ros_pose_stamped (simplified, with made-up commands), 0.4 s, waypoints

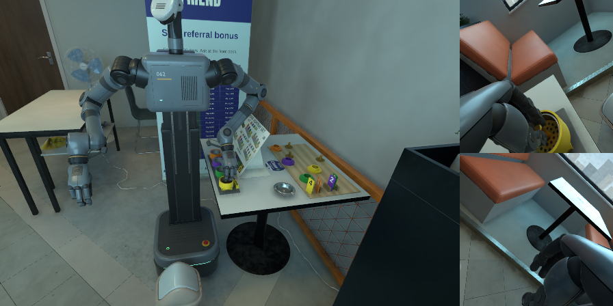R 375 -369 870, -1 -2 -100, 100 9 -1, 34, tips 17 22 123, 26 72 125, 6 72 124, -13 40 67. L 240 212 817, 5 -3 -100, -99 -14 -5, 5, tips 17 -34 124, 24 -57 126, 6 -54 124, -14 -43 57. Base. Camera 1183 -6 1484, -85 21 -48, 21 98 5
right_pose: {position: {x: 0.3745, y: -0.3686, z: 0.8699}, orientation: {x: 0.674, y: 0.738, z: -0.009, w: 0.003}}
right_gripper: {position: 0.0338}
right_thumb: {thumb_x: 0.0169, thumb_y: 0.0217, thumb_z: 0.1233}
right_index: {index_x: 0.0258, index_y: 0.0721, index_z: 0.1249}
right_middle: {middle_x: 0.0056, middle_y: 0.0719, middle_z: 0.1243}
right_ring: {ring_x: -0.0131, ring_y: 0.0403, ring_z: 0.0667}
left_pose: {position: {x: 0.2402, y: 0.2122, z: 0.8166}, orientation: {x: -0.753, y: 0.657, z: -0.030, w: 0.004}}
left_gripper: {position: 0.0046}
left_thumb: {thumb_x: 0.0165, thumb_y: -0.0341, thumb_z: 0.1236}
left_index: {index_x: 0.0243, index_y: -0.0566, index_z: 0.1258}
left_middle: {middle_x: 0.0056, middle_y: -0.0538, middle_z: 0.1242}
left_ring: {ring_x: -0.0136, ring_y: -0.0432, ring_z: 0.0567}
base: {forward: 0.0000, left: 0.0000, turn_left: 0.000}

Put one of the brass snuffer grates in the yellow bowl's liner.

right_pose: {position: {x: 0.3744, y: -0.3687, z: 0.8699}, orientation: {x: 0.674, y: 0.738, z: -0.009, w: 0.003}}
right_gripper: {position: 0.0345}
right_thumb: {thumb_x: 0.0171, thumb_y: 0.0215, thumb_z: 0.1235}
right_index: {index_x: 0.0259, index_y: 0.0726, index_z: 0.1248}
right_ring: {ring_x: -0.0133, ring_y: 0.0403, ring_z: 0.0668}
left_pose: {position: {x: 0.2402, y: 0.2122, z: 0.8138}, orientation: {x: -0.753, y: 0.657, z: -0.030, w: 0.004}}
left_gripper: {position: 0.0000}
left_thumb: {thumb_x: 0.0185, thumb_y: -0.0410, thumb_z: 0.1216}
left_index: {index_x: 0.0243, index_y: -0.0504, index_z: 0.1237}
left_middle: {middle_x: 0.0056, middle_y: -0.0522, middle_z: 0.1236}
left_ring: {ring_x: -0.0135, ring_y: -0.0433, ring_z: 0.0567}
